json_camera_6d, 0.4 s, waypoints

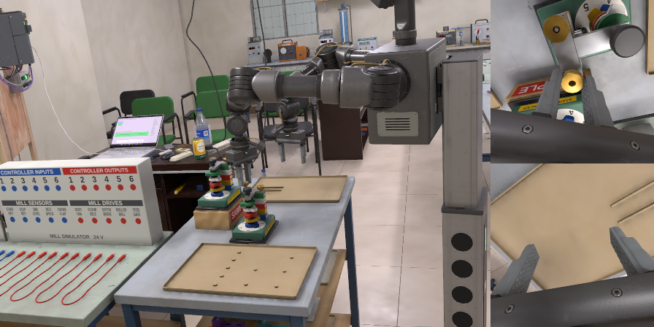R 194 -16 2144, 12 96 27, -81 -7 58, 86. L -2 63 1856, 12 95 28, -73 27 -63, 25. Base. Camera 746, -12 -95 -27
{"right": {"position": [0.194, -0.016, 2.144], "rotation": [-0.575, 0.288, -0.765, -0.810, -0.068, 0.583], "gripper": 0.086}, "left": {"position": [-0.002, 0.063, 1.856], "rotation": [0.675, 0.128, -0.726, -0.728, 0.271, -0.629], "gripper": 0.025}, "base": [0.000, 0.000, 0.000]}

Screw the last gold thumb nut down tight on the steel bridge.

{"right": {"position": [0.194, -0.016, 2.144], "rotation": [-0.575, 0.288, -0.765, -0.810, -0.068, 0.583], "gripper": 0.086}, "left": {"position": [-0.001, 0.072, 1.859], "rotation": [0.676, 0.128, -0.726, -0.728, 0.270, -0.630], "gripper": 0.009}, "base": [0.000, 0.000, 0.000]}
